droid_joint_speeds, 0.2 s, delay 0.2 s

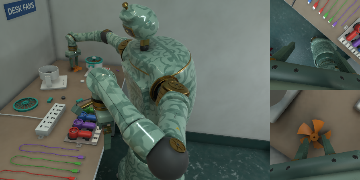R joints 83 87 -81 53 -110 93 -8, 378 -735 40, 1 1 -100, 82 58 1, 37. L joints 115 62 -78 138 -115 125 -146, 368 235 205, 0 0 -100, 0 -100 0, 110. Torso joints 190. Base. Camera 478 758 707, -33 -79 -51, -94 35 7

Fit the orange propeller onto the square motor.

[-0.03, 0.00, -0.01, 0.01, 0.04, -0.05, 0.02, 0.66, 0.00, 0.00, 0.00, 0.00, 0.00, 0.00, 0.00, 0.00, 0.000, 0.000, 0.000, 0.00]
